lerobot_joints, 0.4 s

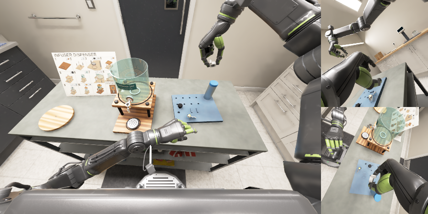R joints 108 31 -87 60 111 -104 -37, 523 -218 361, -23 -37 -90, 22 88 -42, 10, tips 16 27 124, 15 60 126, 7 45 62, -10 43 56, -22 42 51. L joints 15 26 -57 128 46 -23 -16, 289 -126 168, 21 -76 -62, -17 59 -79, 26, tips 15 -19 124, 15 -75 126, 7 -43 74, -10 -40 66, -22 -39 60. Torso joints 457. Base. Head 0 52. Camera 99 -4 600, 62 0 -78, 0 -100 0
{"right_j1.pos": 108.2, "right_j2.pos": 30.7, "right_j3.pos": -86.8, "right_j4.pos": 60.1, "right_j5.pos": 111.0, "right_j6.pos": -103.7, "right_j7.pos": -37.5, "right_grip.pos": 11, "right_thumb_x.pos": 15.5, "right_thumb_y.pos": 27.5, "right_thumb_z.pos": 124.3, "right_index_x.pos": 15.5, "right_index_y.pos": 60.3, "right_index_z.pos": 125.8, "right_middle_x.pos": 6.6, "right_middle_y.pos": 45.4, "right_middle_z.pos": 62.2, "right_ring_x.pos": -10.2, "right_ring_y.pos": 42.9, "right_ring_z.pos": 56.0, "right_little_x.pos": -21.8, "right_little_y.pos": 41.6, "right_little_z.pos": 50.7, "left_j1.pos": 15.5, "left_j2.pos": 26.5, "left_j3.pos": -56.6, "left_j4.pos": 127.8, "left_j5.pos": 46.3, "left_j6.pos": -23.0, "left_j7.pos": -15.7, "left_grip.pos": 27, "left_thumb_x.pos": 15.3, "left_thumb_y.pos": -18.5, "left_thumb_z.pos": 124.2, "left_index_x.pos": 15.0, "left_index_y.pos": -75.4, "left_index_z.pos": 125.6, "left_middle_x.pos": 6.5, "left_middle_y.pos": -43.3, "left_middle_z.pos": 73.8, "left_ring_x.pos": -9.8, "left_ring_y.pos": -40.3, "left_ring_z.pos": 65.9, "left_little_x.pos": -21.6, "left_little_y.pos": -39.2, "left_little_z.pos": 59.8, "t1.pos": 457.4, "forward.pos": 0.0, "left.pos": 0.0, "turn_left.pos": 0.0, "pan.pos": 0.0, "tilt.pos": 51.5}

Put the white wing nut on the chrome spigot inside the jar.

{"right_j1.pos": 108.2, "right_j2.pos": 31.0, "right_j3.pos": -86.8, "right_j4.pos": 60.2, "right_j5.pos": 111.1, "right_j6.pos": -103.7, "right_j7.pos": -37.6, "right_grip.pos": 0, "right_thumb_x.pos": 16.3, "right_thumb_y.pos": 43.0, "right_thumb_z.pos": 120.2, "right_index_x.pos": 18.0, "right_index_y.pos": 45.2, "right_index_z.pos": 120.7, "right_middle_x.pos": 6.5, "right_middle_y.pos": 45.4, "right_middle_z.pos": 62.1, "right_ring_x.pos": -10.5, "right_ring_y.pos": 42.4, "right_ring_z.pos": 55.9, "right_little_x.pos": -21.0, "right_little_y.pos": 40.8, "right_little_z.pos": 51.1, "left_j1.pos": 15.4, "left_j2.pos": 26.2, "left_j3.pos": -56.6, "left_j4.pos": 127.8, "left_j5.pos": 46.1, "left_j6.pos": -23.3, "left_j7.pos": -15.7, "left_grip.pos": 27, "left_thumb_x.pos": 15.3, "left_thumb_y.pos": -18.1, "left_thumb_z.pos": 124.5, "left_index_x.pos": 14.9, "left_index_y.pos": -75.2, "left_index_z.pos": 125.6, "left_middle_x.pos": 6.5, "left_middle_y.pos": -43.3, "left_middle_z.pos": 73.9, "left_ring_x.pos": -9.8, "left_ring_y.pos": -40.4, "left_ring_z.pos": 65.8, "left_little_x.pos": -21.2, "left_little_y.pos": -39.3, "left_little_z.pos": 59.2, "t1.pos": 457.4, "forward.pos": 8.7, "left.pos": 115.1, "turn_left.pos": 3.1, "pan.pos": 0.0, "tilt.pos": 51.5}
